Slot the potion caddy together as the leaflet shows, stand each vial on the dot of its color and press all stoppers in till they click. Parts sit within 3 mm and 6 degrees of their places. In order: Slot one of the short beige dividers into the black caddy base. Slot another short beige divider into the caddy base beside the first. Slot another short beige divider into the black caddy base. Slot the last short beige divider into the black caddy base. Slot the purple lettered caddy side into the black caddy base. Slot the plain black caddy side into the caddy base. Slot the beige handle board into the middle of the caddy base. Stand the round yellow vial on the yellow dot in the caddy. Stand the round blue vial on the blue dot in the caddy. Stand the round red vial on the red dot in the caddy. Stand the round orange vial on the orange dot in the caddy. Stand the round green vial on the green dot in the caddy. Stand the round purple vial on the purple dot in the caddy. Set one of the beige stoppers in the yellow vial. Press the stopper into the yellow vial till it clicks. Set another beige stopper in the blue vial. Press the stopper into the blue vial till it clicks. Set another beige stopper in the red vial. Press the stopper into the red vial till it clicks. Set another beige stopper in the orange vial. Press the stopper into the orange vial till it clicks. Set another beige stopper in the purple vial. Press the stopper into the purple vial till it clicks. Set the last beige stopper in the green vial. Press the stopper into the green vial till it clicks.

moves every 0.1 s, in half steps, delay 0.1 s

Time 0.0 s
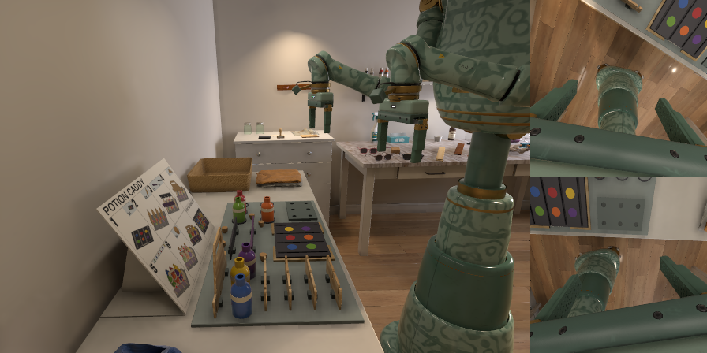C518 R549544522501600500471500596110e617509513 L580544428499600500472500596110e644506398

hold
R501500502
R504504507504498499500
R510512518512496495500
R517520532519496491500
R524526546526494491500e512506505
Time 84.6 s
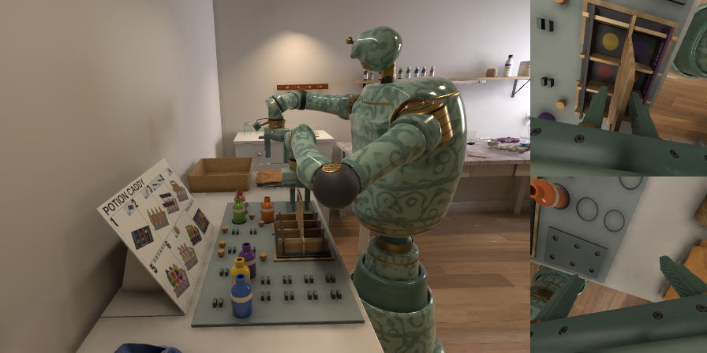C518 R511576548500600500440500580110e542521614 L526595466500600500600500502031e537551395

L499422493500496500500
L495422473500484500500
L490442448500470500512
L481468419500454500500e547472435
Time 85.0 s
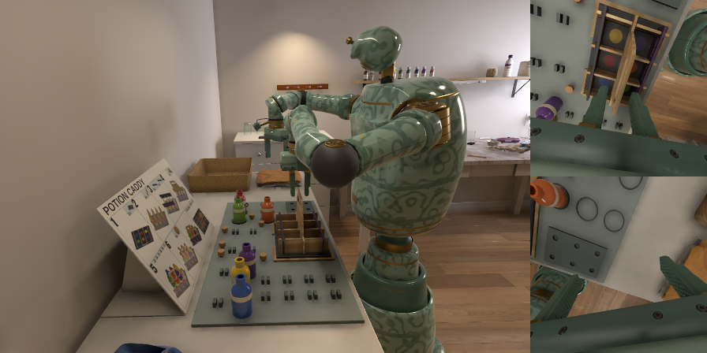C518 R511576548500600500440500580110e542521614 L525581462499600500600501510031e535539392

L472488403500442500500
L462498398499434498500
L455500399499432498500
L448500403500434500500
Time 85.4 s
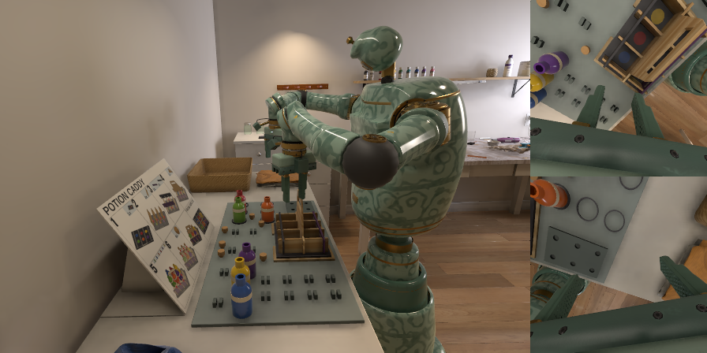C518 R511576548500600500440500580110e542521614 L519578442500600500586500551043e547534378

L442500408498434501500
L434502411498434501500
L428508417498434501500
L422530422500434500500
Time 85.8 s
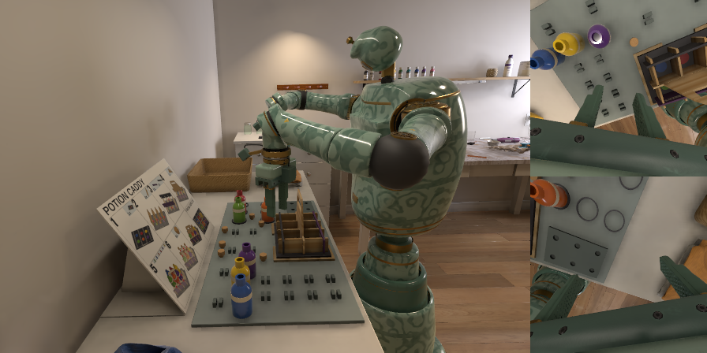C518 R511576548500600500440500580110e542521614 L506578422500600500553500585043e556532371

L417552429500436500500
L421568439498442501500
L433564452497452503500
L454546471497468503500
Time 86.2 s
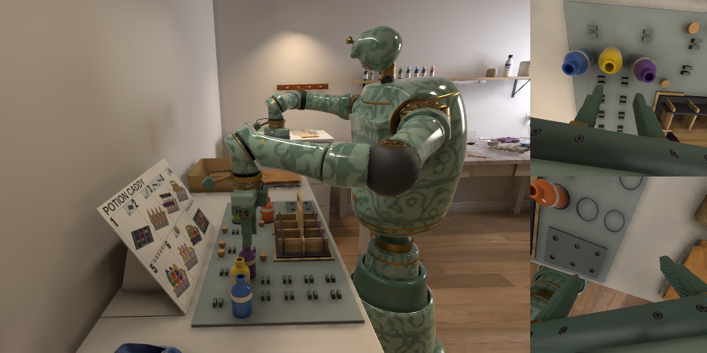C518 R510576548500600500440500580110e542521614 L489590408501600501510499599043e554536373

L475524487498484501500
L490510498
hold
hold
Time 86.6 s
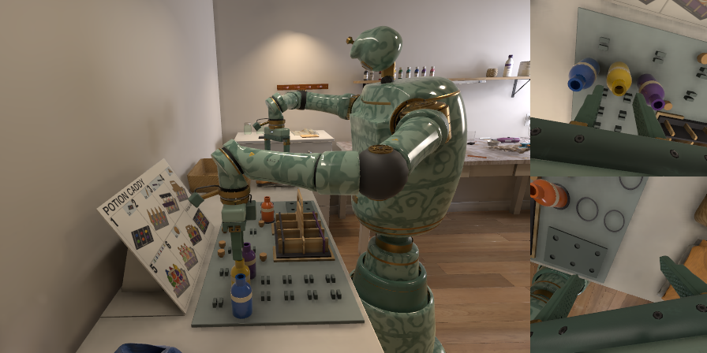C518 R511576548500600500440500580110e542521614 L484594405500600500499500600043e551539376

hold
hold
L501512502
L503526500
L503532500501500502500
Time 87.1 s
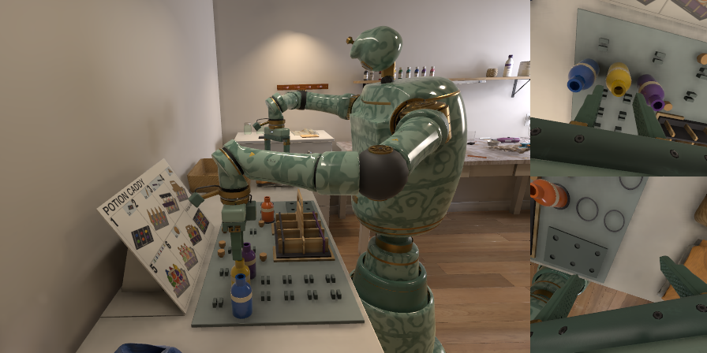C518 R511576548500600500440500580110e542521614 L484595405500600500499500600043e551539376

L503530500
L501524502
L501516502
L500506500
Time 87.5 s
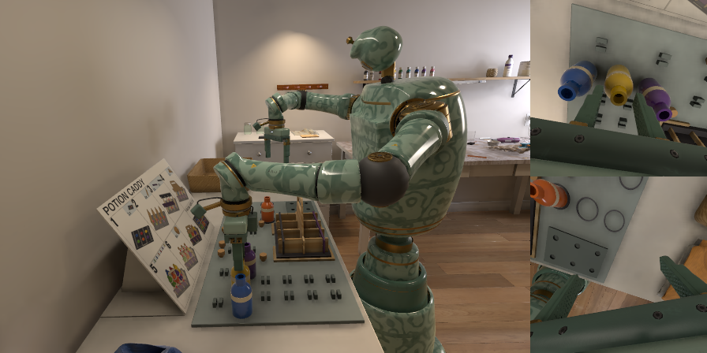C518 R511576548500600500440500580110e542521614 L485602405500600500499500600043e551542376

hold
hold
L501498502500500500460
L501498502500500500460
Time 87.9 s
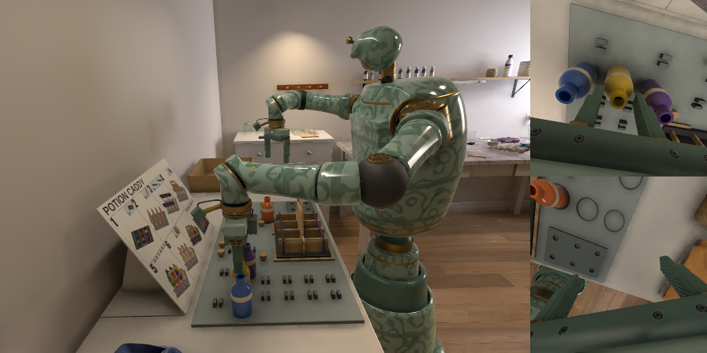C518 R511576548500600500440500580110e542521614 L485603405499600500499500600043e551543376

L500500500500500500460
L502500499
hold
hold
L500488500
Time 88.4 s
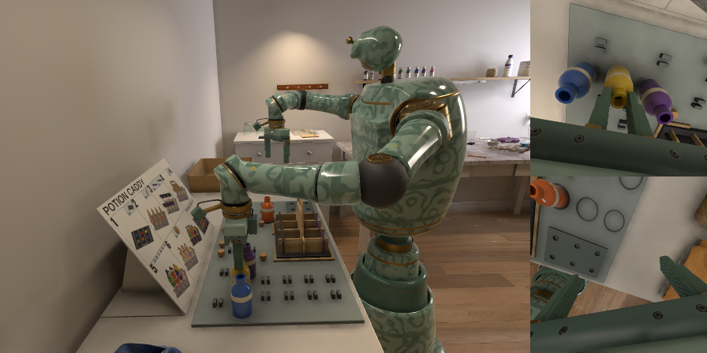C518 R511576548500600500440500580110e542521614 L485603405499600501499499600022e551543376

L500474500
L501442502
L503414503
L507400515
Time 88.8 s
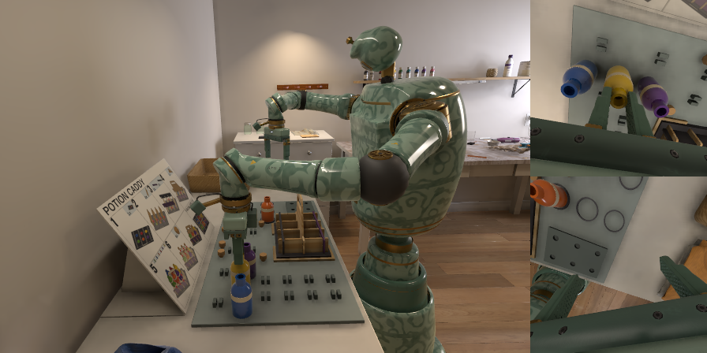C518 R510576548500600500440500580110e542521614 L484597405499600500499500600022e551540376

L515400532
L526424564
L538452594
L548478611
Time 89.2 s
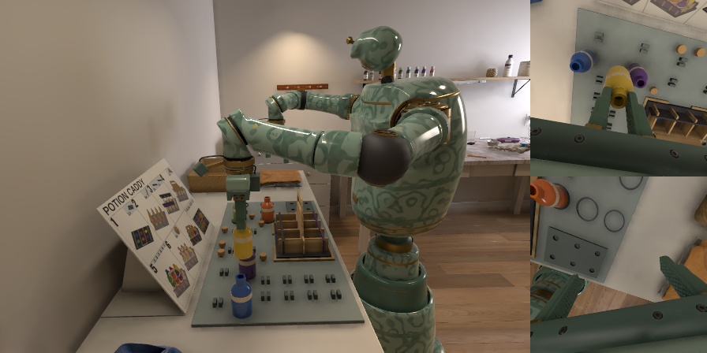C518 R511576548500600500440500580110e542521614 L487578412499600500499500600022e550531375

L552492619
L555498625
L553498623e454494548
L553498623e450494556
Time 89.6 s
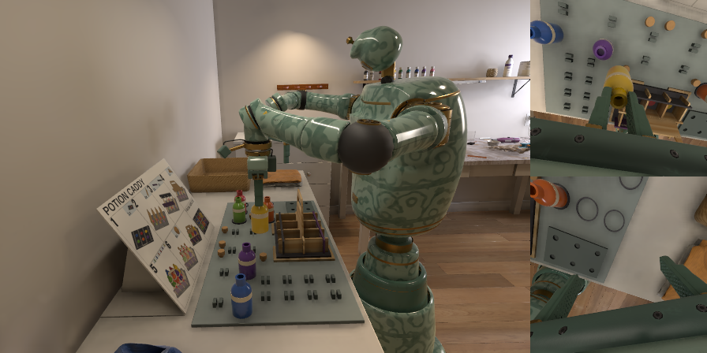C518 R511576548500600500440500580110e542521614 L497575436499600500499500600022e544528381

L555500625500498500500e447488567
L552500622e448484574
L552500619e450486583
L546506603
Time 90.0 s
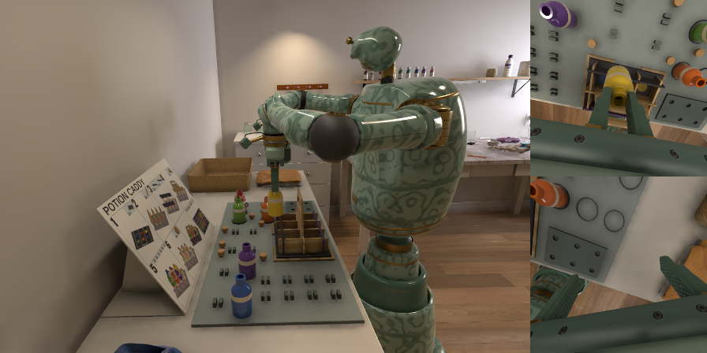C518 R511576548500600500440500580110e541521614 L508576462499600499498501600022e533525394

L536516582
L522534550502500499500
L512544524
L504536507
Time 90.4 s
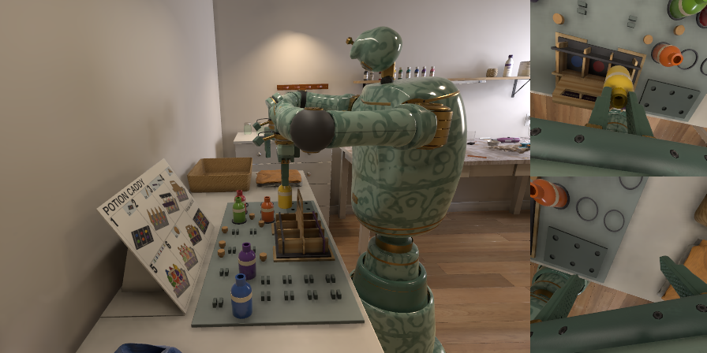C518 R511576548500600500440500580110e541521614 L515579479499600499498501600022e526525408

L501520502
L500506500
hold
L502500499
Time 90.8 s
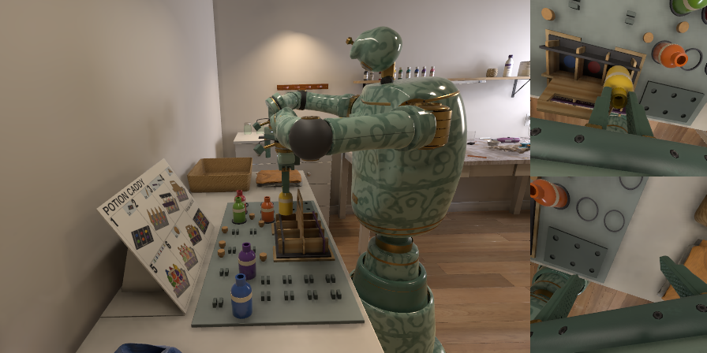C518 R511576548500600500440500580110e541521614 L516585480500600500498500600022e526529409

hold
L503500500
L510502499500502500500
L517506498
L514512498
